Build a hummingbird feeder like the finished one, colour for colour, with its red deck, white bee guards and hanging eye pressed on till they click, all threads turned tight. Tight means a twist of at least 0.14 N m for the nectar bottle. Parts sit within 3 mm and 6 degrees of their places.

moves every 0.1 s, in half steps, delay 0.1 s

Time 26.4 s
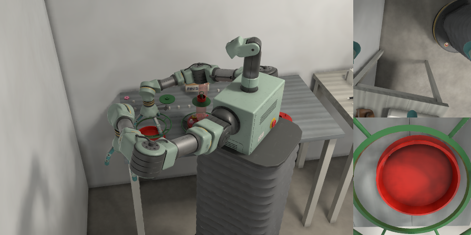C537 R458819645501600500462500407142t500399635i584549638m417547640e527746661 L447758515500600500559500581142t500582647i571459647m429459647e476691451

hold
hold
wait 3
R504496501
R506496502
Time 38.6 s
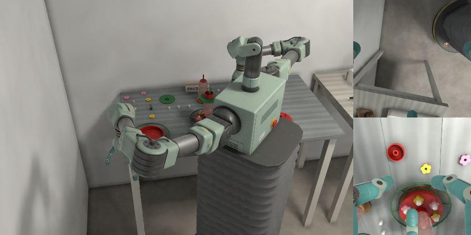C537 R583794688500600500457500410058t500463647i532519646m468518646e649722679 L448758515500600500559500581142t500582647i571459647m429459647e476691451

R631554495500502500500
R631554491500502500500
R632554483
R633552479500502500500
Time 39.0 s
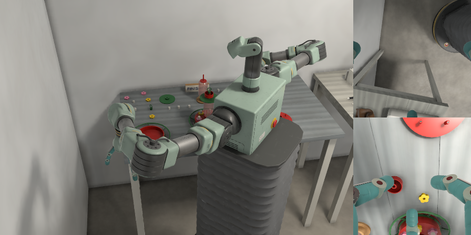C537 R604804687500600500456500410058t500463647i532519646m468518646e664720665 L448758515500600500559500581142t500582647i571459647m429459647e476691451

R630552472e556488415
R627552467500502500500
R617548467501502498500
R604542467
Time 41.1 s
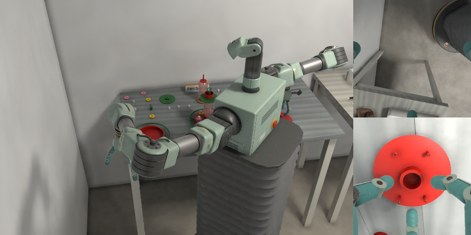C537 R638819678500600500454501411058t500463647i532519646m468518646e679716641 L448758515500600500559500581142t500582647i571459647m429459647e476691451

R502562501e494540521
R502562501
R500546500
R501530498
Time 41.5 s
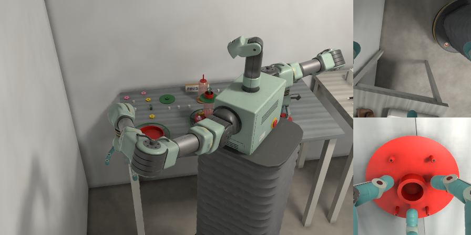C537 R638828679500600500454500411058t500463647i532519646m468518646e678721644 L448758515500600500559500581142t500582647i571459647m429459647e476691451

R501512498
hold
hold
hold
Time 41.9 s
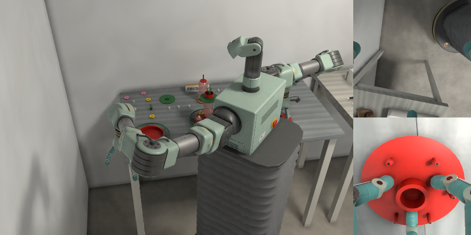C537 R638831678500600500454500411058t500463647i532519646m468518646e677723646 L448758515500600500559500581142t500582647i571459647m429459647e476691451

hold
Rt500504500i497498500m503499500
Rt500512500i490494500m510495500
Rt500512500
Rt500505500i491495500m509495500
Ri499499500m501499500
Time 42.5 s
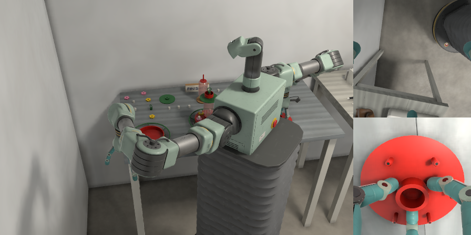C537 R638831678500600500454500411042t500472647i526515647m474515646e677723646 L448758515500600500559500581142t500582647i571459647m429459647e476691451

Rt500509497i490494496m509494496
Rt500518493i480489491m519489491
Rt500524489i473485485m527485485
hold
R501488498t500521490
R498472499
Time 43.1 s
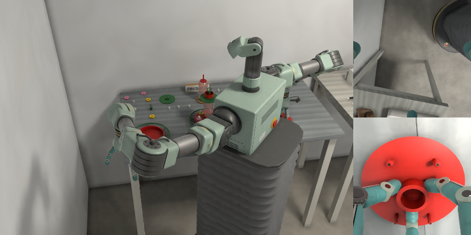C537 R638831679500600500454500411037t500475646i523514646m476514646e677723646 L448758515500600500559500581142t500582647i571459647m429459647e476691451

R490450500500498500500
R476430502
R451416505500494500500
R427412509500492500500
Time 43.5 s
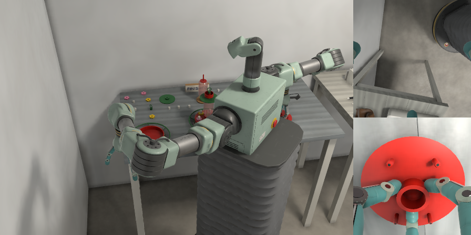C537 R636825679501600500455500411037t500475646i523514646m476514646e677720645 L448758515500600500559500581142t500582647i571459647m429459647e476691451

R403414511500490500500e481486538
R390418511500490500500
R381422509500488500500
R379424505499488502500
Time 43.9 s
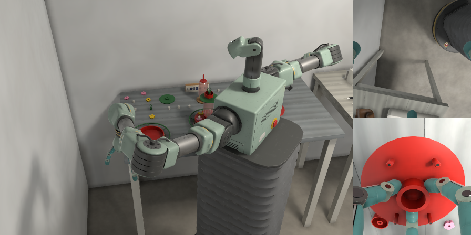C537 R622811680501600500459501409037t500475646i523514646m476514646e675717650 L448758515500600500559500581142t500582647i571459647m429459647e476691451

R379424502499488502500
R380424498499490502500
R378424497502490501500
R379424492502490501500
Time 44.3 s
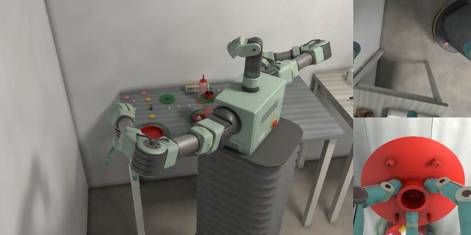C537 R603799682500600500465500406037t500475646i523514646m476514646e666717662 L448758515500600500559500581142t500582647i571459647m429459647e476691451

R379424490500488500500
R380424488500488500500
R380424485500488500500
R379424482499488502500
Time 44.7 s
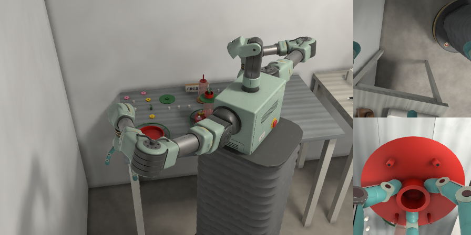C537 R583787680501600500471501404037t500475646i523514646m476514646e652720676 L448758515500600500559500581142t500582647i571459647m429459647e476691451

R381424481499488502500
R380424478499488502500e363494566 Le499498502
R380430475500490500500e356486558
R378438471500490500500e349478548
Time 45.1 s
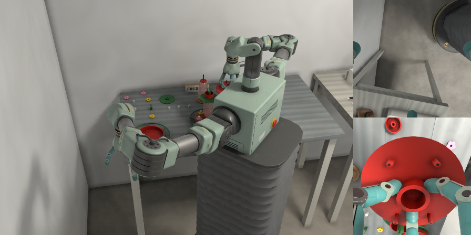C537 R563775678500600500477500403037t500475646i523514646m476514646e632722689 L448758515500600500559500581142t500582647i571459647m429459647e476691451

R375452469500490500500
R370466465500488500500
R367480463500488500500
R367490460502488501500
